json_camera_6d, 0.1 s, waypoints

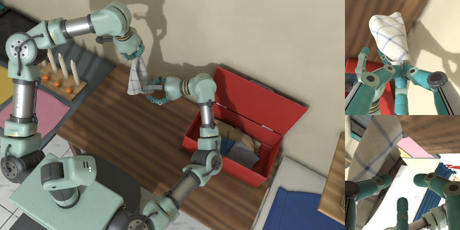R -97 -98 1219, -91 4 42, -21 83 -52, 38, tips 0 -27 147, 23 13 147, -23 13 147. L -138 -224 1101, 12 23 97, -50 -83 26, 0, tips 0 8 148, 5 -3 147, -5 -5 148. Base. Camera 1232, 10 -51 -85
{"right": {"position": [-0.097, -0.098, 1.219], "rotation": [0.368, 0.563, 0.740, -0.210, 0.825, -0.524], "gripper": 0.038, "thumb": [0.000, -0.027, 0.147], "index": [0.023, 0.013, 0.147], "middle": [-0.023, 0.013, 0.147]}, "left": {"position": [-0.138, -0.224, 1.101], "rotation": [-0.859, 0.511, -0.015, -0.498, -0.829, 0.256], "gripper": 0.000, "thumb": [0.000, 0.008, 0.148], "index": [0.005, -0.003, 0.147], "middle": [-0.005, -0.005, 0.148]}, "base": [0.000, 0.000, 0.000]}

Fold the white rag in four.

{"right": {"position": [-0.103, -0.098, 1.222], "rotation": [0.370, 0.567, 0.736, -0.225, 0.823, -0.521], "gripper": 0.038, "thumb": [0.000, -0.027, 0.147], "index": [0.024, 0.013, 0.147], "middle": [-0.023, 0.013, 0.147]}, "left": {"position": [-0.137, -0.224, 1.101], "rotation": [-0.854, 0.521, -0.012, -0.507, -0.825, 0.250], "gripper": 0.019, "thumb": [0.000, -0.012, 0.136], "index": [-0.016, 0.009, 0.131], "middle": [0.019, 0.011, 0.130]}, "base": [0.000, 0.000, 0.000]}
